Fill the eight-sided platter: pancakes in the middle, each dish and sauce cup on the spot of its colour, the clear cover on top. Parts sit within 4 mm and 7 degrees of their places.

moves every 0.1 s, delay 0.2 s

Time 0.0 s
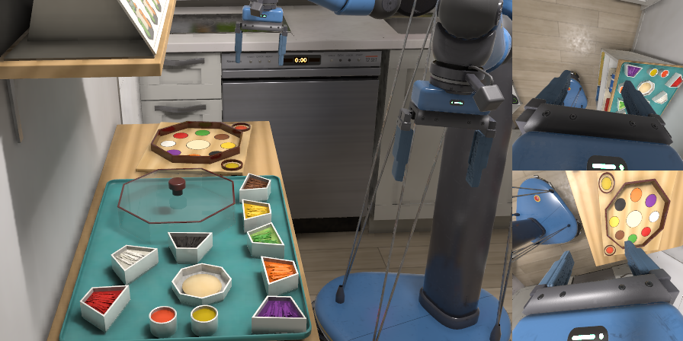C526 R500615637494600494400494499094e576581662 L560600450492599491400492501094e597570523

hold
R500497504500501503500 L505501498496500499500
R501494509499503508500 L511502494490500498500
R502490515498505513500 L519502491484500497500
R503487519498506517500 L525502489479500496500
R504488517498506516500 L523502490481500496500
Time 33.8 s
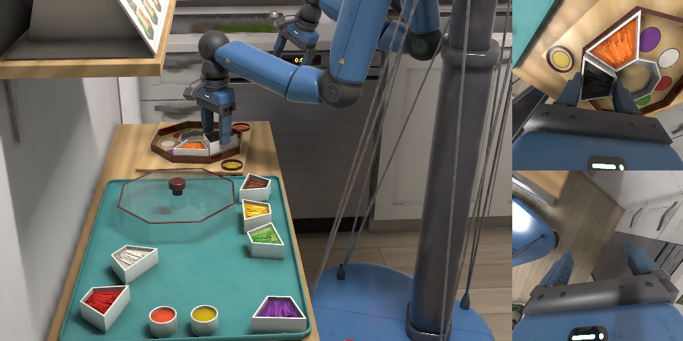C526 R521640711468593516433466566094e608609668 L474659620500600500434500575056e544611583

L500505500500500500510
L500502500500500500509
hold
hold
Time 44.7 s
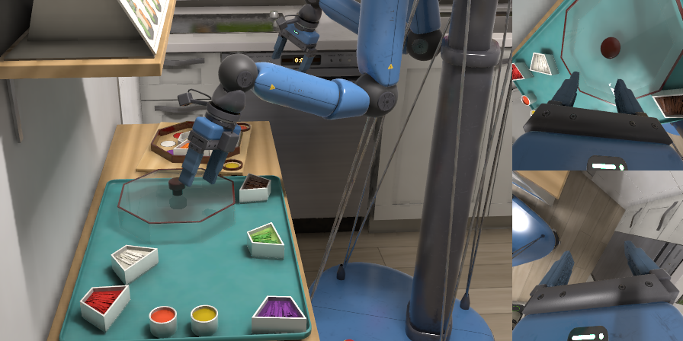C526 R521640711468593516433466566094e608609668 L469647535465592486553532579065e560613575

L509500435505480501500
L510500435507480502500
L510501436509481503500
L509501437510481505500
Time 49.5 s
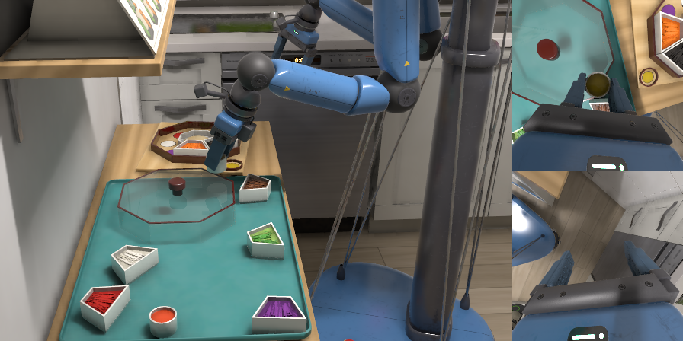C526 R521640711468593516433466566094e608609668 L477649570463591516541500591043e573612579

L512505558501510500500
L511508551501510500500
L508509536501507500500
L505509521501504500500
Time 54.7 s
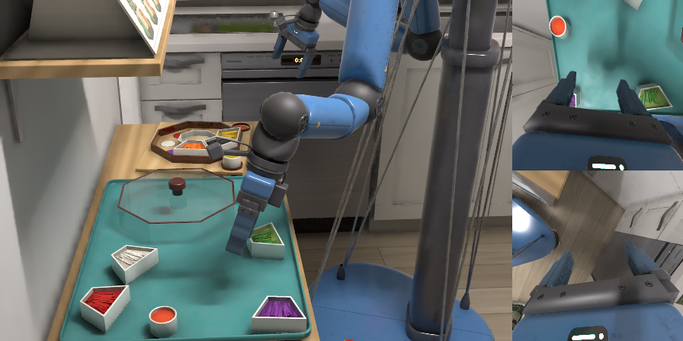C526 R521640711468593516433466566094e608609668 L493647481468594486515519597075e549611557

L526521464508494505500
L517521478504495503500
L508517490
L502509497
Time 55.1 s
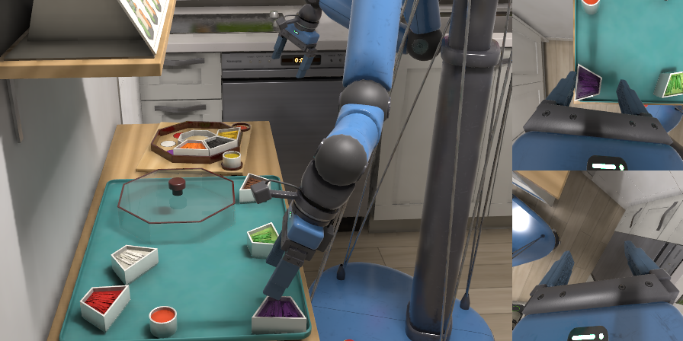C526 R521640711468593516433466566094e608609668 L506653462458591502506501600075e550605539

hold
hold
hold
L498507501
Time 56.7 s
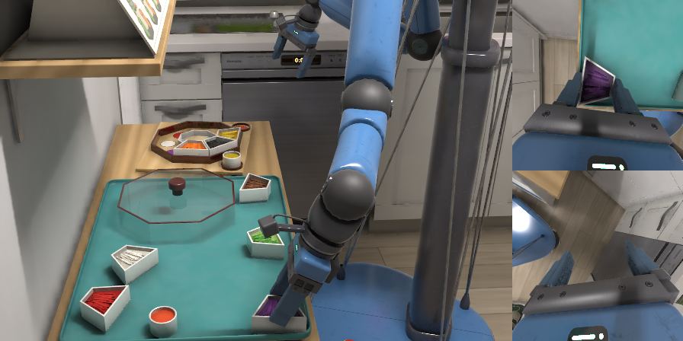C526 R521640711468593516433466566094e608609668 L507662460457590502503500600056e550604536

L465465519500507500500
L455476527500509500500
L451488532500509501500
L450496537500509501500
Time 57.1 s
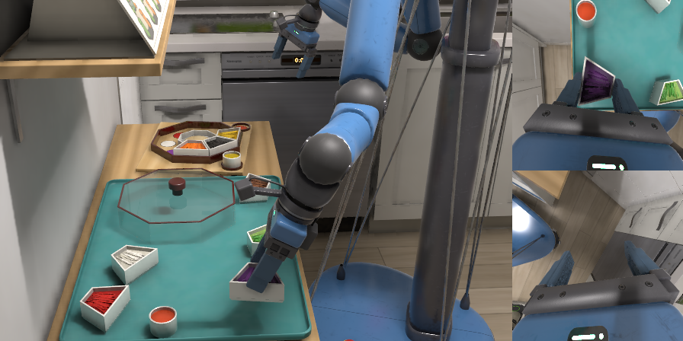C526 R521640711468593516433466566094e608609668 L496649466458591504511500599056e547604538

L451498539500509500500
L454500542501508500500
L457499544501507501500
L459499547500507501500
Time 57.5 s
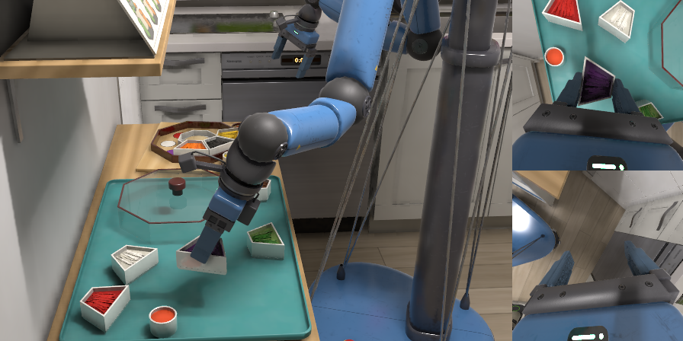C526 R521640711468593516433466566094e608609668 L477647480459591509523500597056e541605543

L461499549500507501500
L464499551500507500500
L467500552500506500500
L470500554500506501500
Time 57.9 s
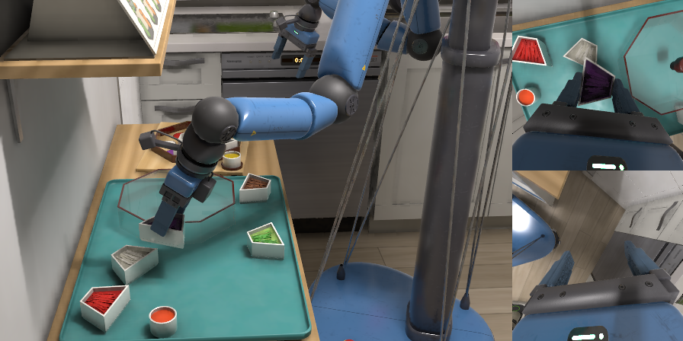C526 R521640711468593516433466566094e608609668 L456647503460590514534500594056e536606550

L473499556501506501500
L477499557501506500500
L479499558500506500500
L482499560500507500500
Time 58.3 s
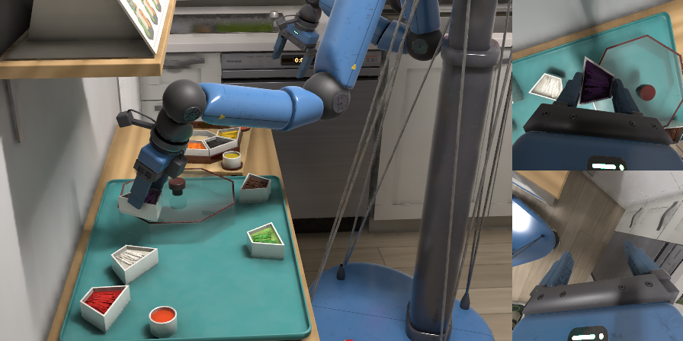C526 R521640711468593516433466566094e608609668 L444647524461590518542500591056e533607558

L486499561501507500500
L490499561501506501500
L493499561501506501500
L497499562500507500500
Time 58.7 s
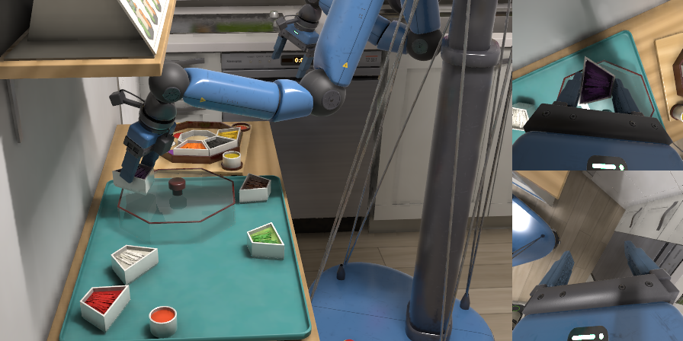C526 R521640711468593516433466566094e608609668 L436647554464591522551500586056e532608565

L500499563500507500500
L503500562501507500500
L507500561501508500500
L511500561501508500500
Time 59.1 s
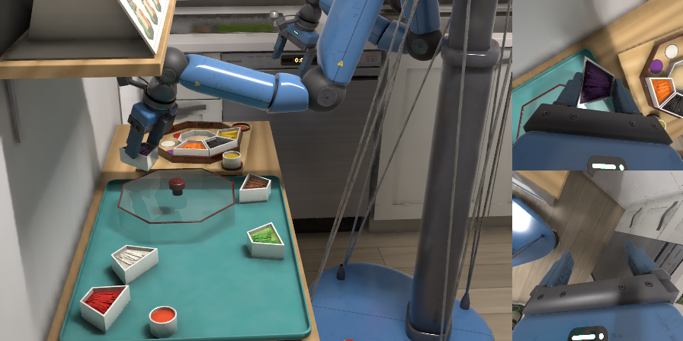C526 R521640711468593516433466566094e608609668 L434647578465591524559501581056e533609572

L514500560501509500500
L516501557500509500500
L517502551500509500500
L513503536501506500500
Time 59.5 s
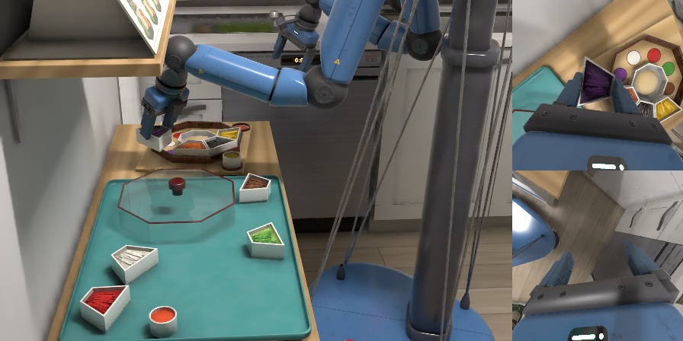C526 R521640711468593516433466566094e608609668 L440648609469590530570500572056e535610578

L508504520501504500500
L504505508
L502505501
L500504499
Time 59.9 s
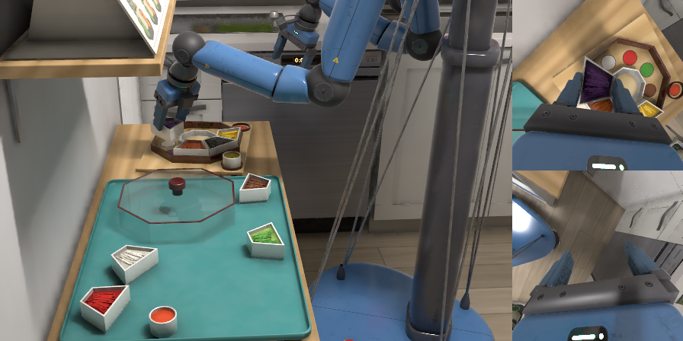C526 R521641711468593516433466566094e608609668 L444649623472590532575500566056e537610581

hold
L500499500
hold
hold
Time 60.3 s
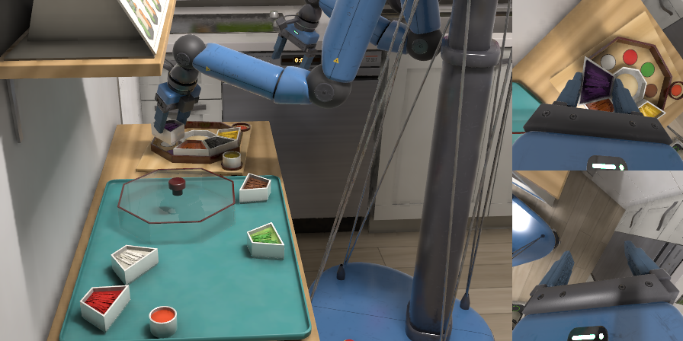C526 R521640711468593516433466566094e608609668 L445651623472590533575500566056e537610581

hold
L501507500
L501514501
L501516501
L500515500
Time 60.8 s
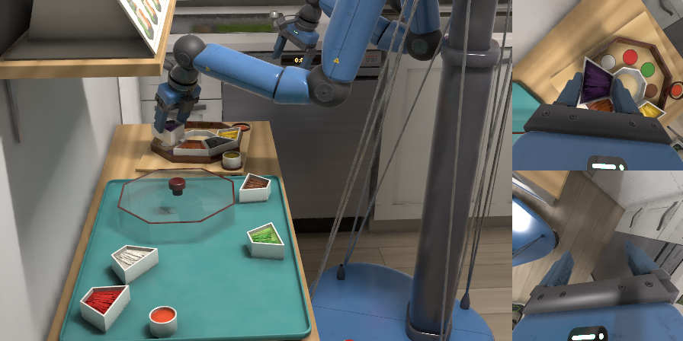C526 R521640711468593516433466566094e608609668 L445652623472590532575500566056e537610581

L501513499
L501511499
L501508499
L500505500500500500510
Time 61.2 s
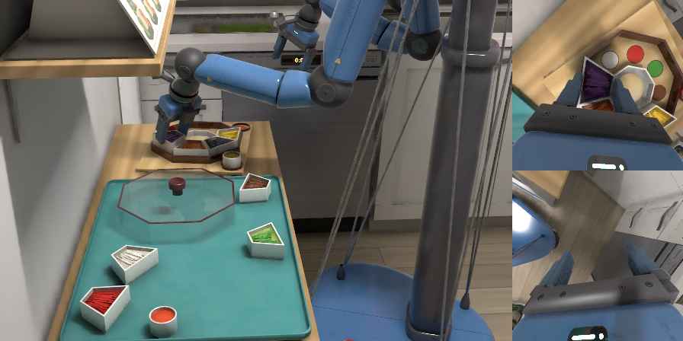C526 R521640711468593516433466566094e608609668 L445659623472590533575500566056e538610581

L500501500500500500509
L500500500
hold
hold
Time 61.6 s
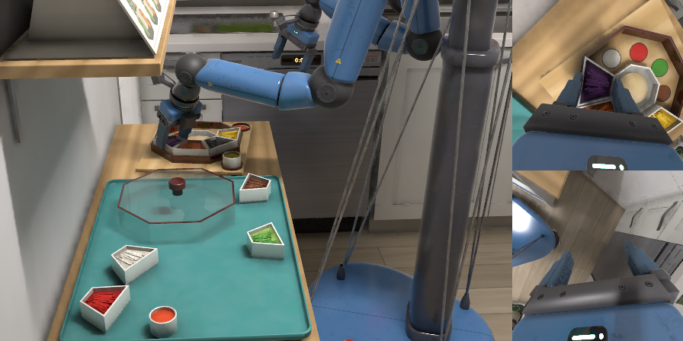C526 R521640711468593516433466566094e608609668 L445661623472590532575500566056e538610581

hold
hold
hold
L500487500
L498475497
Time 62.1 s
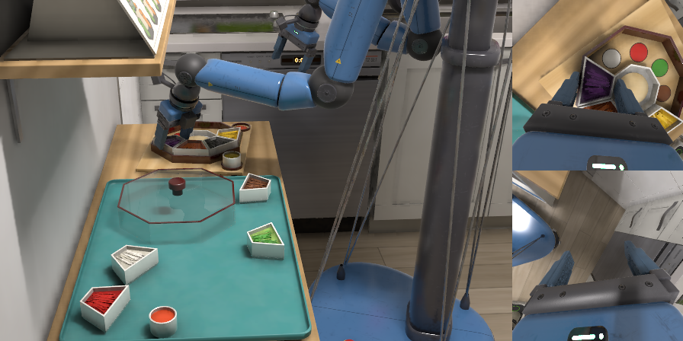C526 R521640711468593516433466566094e608609668 L445662623472590533575500566065e538610581

L488475479499495500500
L477483459498491499500
L473490448496489500500
L474496443495489501500
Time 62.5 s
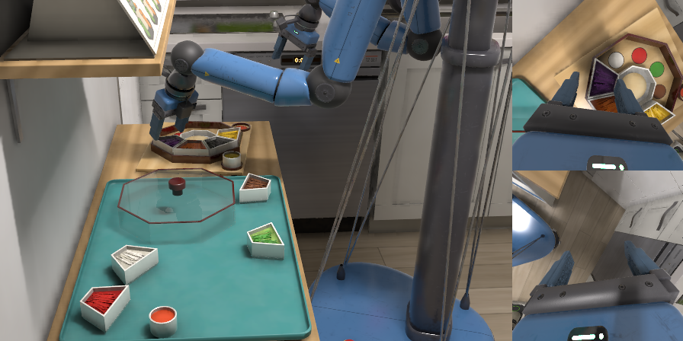C526 R521640711468593516433466566094e608609668 L442653616470591530572501569065e537610580

L477499440494489502500
L481500439494488503500
L485500438493488503500
L488500437492489503500
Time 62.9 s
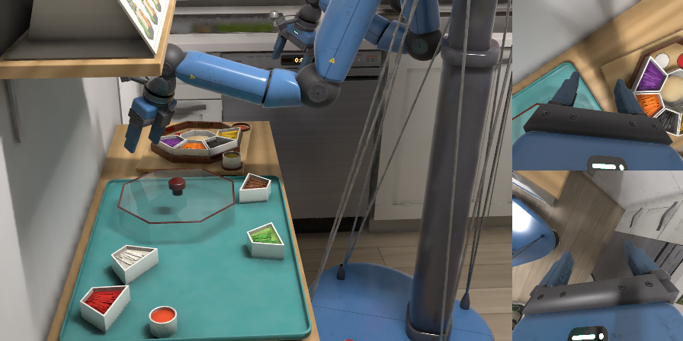C526 R521640711468593516433466566094e608609668 L431651591465592518559507580065e531608577

L492500436492489503500
L495500436493489503500
L498499436493490503500
L501499436493490502500
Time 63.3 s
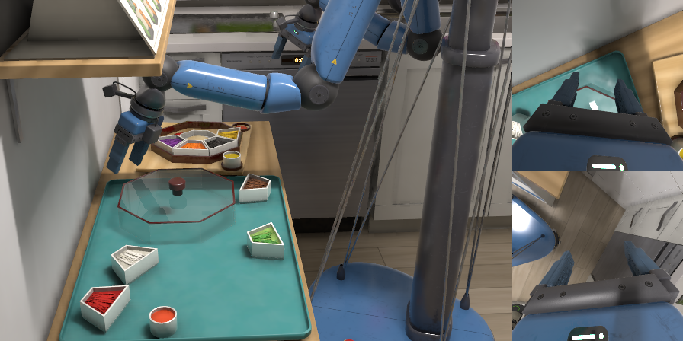C526 R521640711468593516433466566094e608609668 L426651563459591502544518588065e529608572

L505499437495490501500
L508500438496490501500
L512500438497490500500
L515500439499490499500
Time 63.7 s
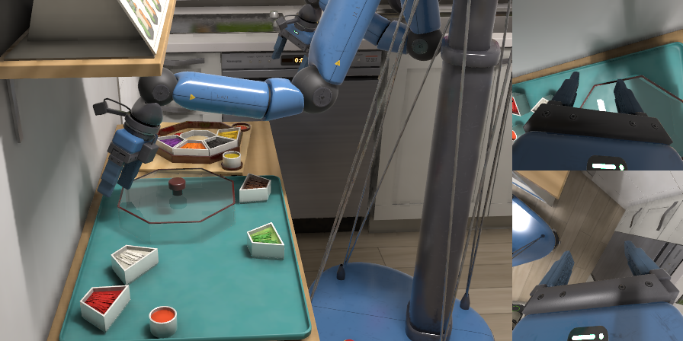C526 R521640711468593516433466566094e608609668 L427651535458590488530526592065e528607566

L517499440501491500500
L520500442503491500500
L522500443505491500500
L524500444507491500500
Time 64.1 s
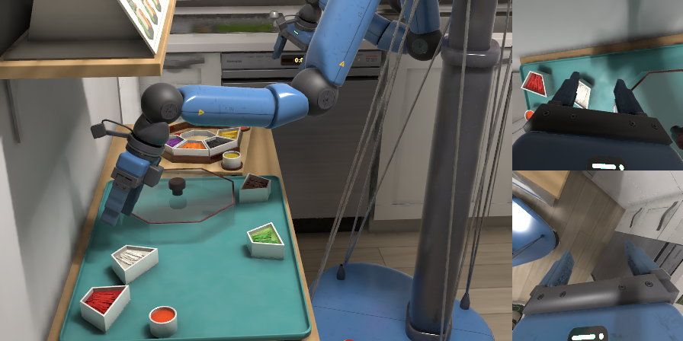C526 R521640711468593516433466566094e608609668 L434651508460590483517526595065e527606558

L526499446508491501500
L528500447509491501500
L530501449510490503500
L531502450509489504500
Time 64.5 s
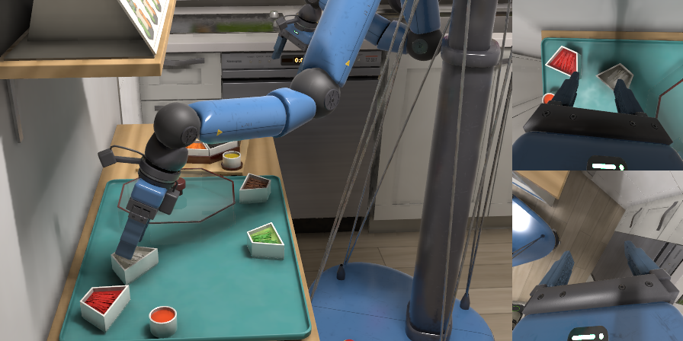C526 R521640711468593516433466566094e608609668 L445651483461591488503515599065e526602546

L531507454507490504500
L528511459505490504500
L519513473502492502500
L510511486500496501500
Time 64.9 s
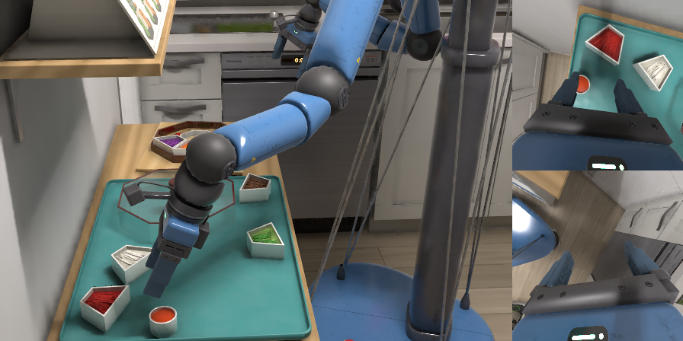C526 R521640711468593516433466566094e608609668 L457653464458590493489502599065e529597533

L504507495
hold
hold
hold
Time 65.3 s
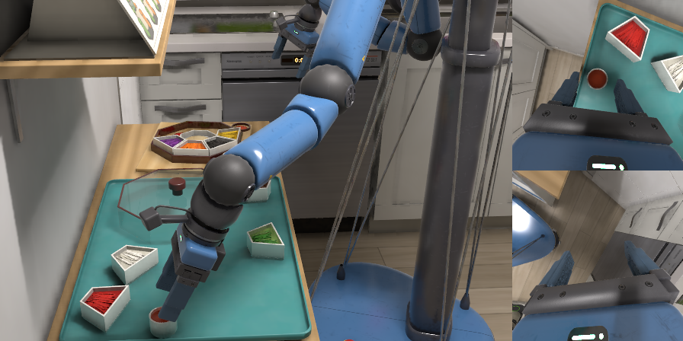C526 R521640711468593516433466566094e608609668 L463658456456590492482500598065e530595528

L498506500
L496513500
L496517500
L496517500
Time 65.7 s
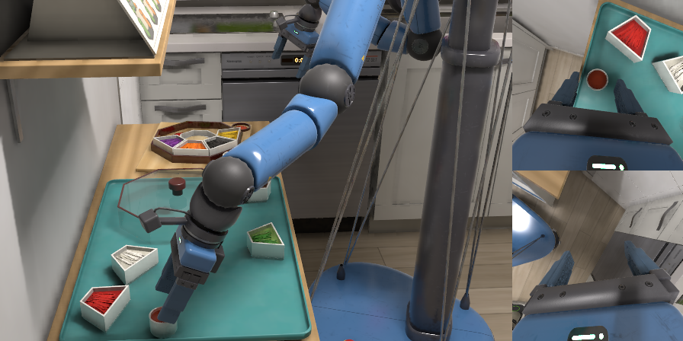C526 R521640711468593516433466566094e608609668 L462660456456590492482500598065e530594528

L497513500
L499507500500500500470
L500503499
hold
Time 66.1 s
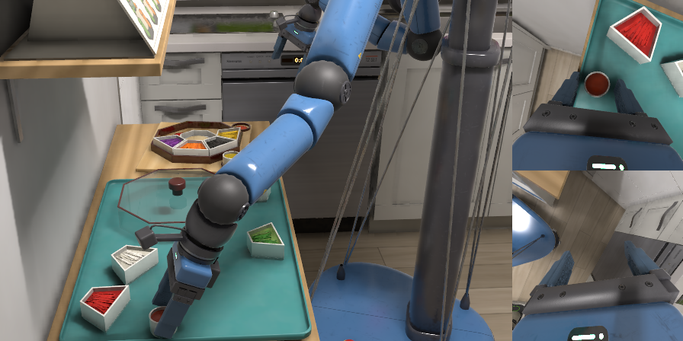C526 R521640711468593516433466566094e608609668 L460666456456590492482500598065e528592526

hold
hold
hold
L500497501
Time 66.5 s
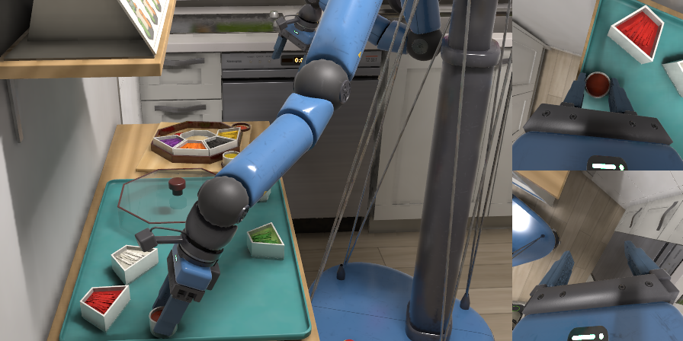C526 R521640711468593516433466566094e608609668 L460667456456590492482500598043e528592525

L499486502
L497474505500502500490
L490463516500506500500
L483460531500510500500
L476472544500514500500
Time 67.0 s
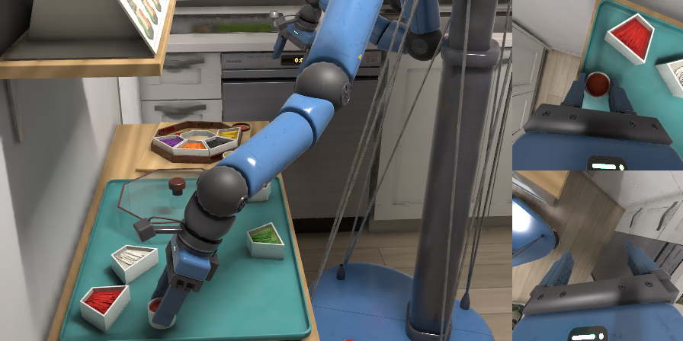C526 R521640711468593516433466566094e608609668 L460661457456590492483500599043e528593527

L471487554501516500500
L470496558501515500500
L471499558500514500500
L474501559500513500500
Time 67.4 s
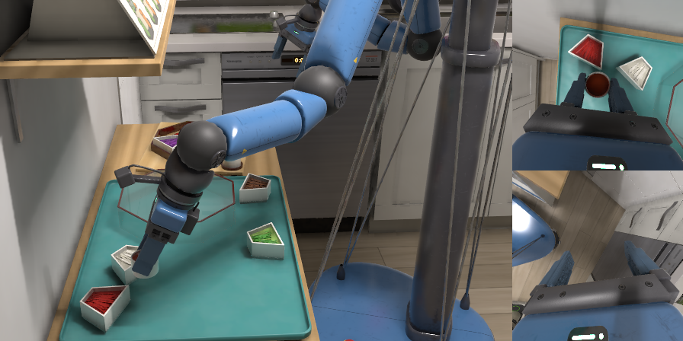C526 R521640711468593516433466566094e608609668 L450649475456590501502500600043e527598536

L476500559500513500500
L478499560501512500500
L480499561501511500500
L482500561500510501500
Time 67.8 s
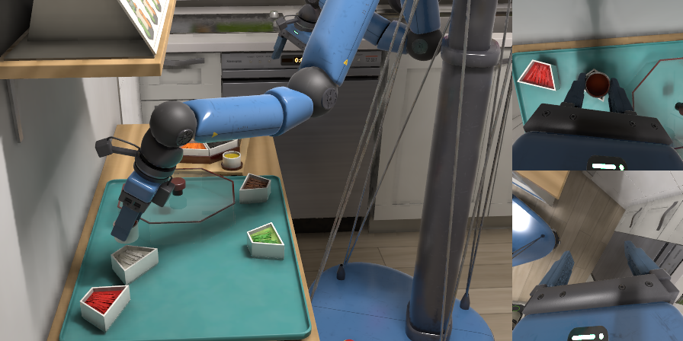C526 R521640711468593516433466566094e608609668 L438649501457590509522501597043e525601546

L485500562500509501500
L488499562501509500500
L491499563501508500500
L493499563501508500500
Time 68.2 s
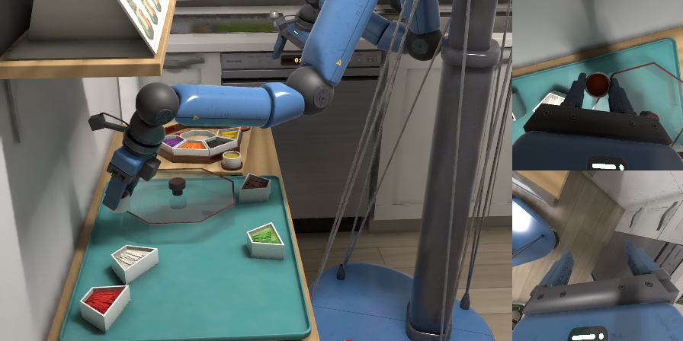C526 R521640711468593516433466566094e608609668 L430649528459590516537501593043e525604556

L496500563500508500500
L499500564500508500500
L503500564501508500500
L506499563501508500500
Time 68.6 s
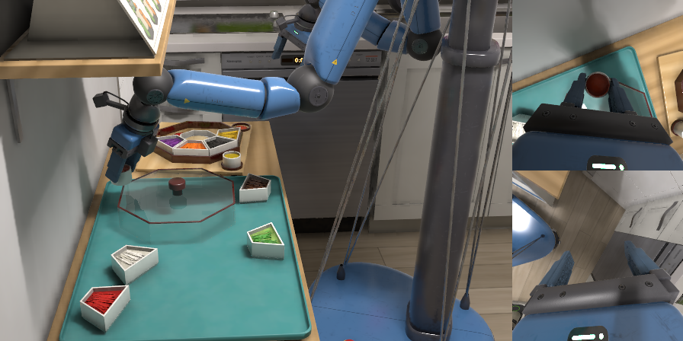C526 R521640711468593516433466566094e608609668 L427649552461590520547500588043e526606565

L509499562501508500500
L513499562501507500500
L516500562500507500500
L520500560500508500500
